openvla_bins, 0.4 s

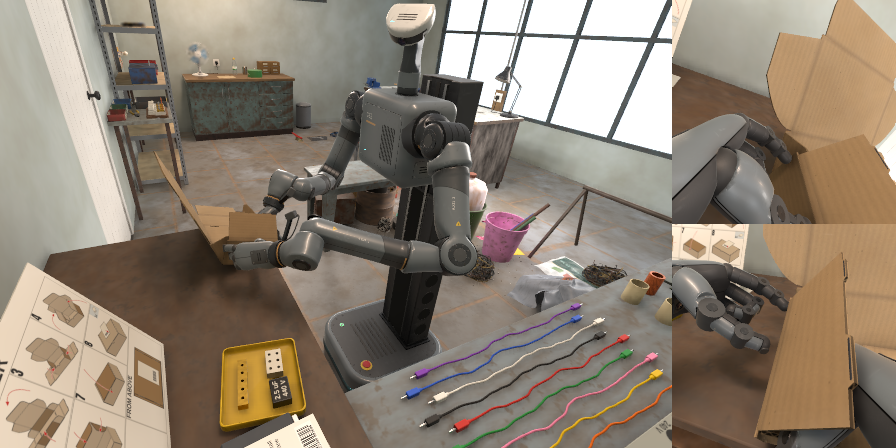R -210 84 1002, 21 98 2, -91 20 -36, 84, tips 14 -25 115, 29 107 123, 6 44 75, -13 40 67. L -251 63 914, -44 -3 90, 88 -19 43, 38, tips 17 -9 124, 27 -82 125, 6 -44 75, -13 -40 67. Base. Camera 614, 4 -87 -49

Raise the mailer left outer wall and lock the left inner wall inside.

126 126 132 128 128 128 180 129 128 128 128 127 129 128 128 128 128 128 128 122 136 127 128 128 128 56 128 128 128 128 127 129 128 128 128 128 128 128 128 128 128
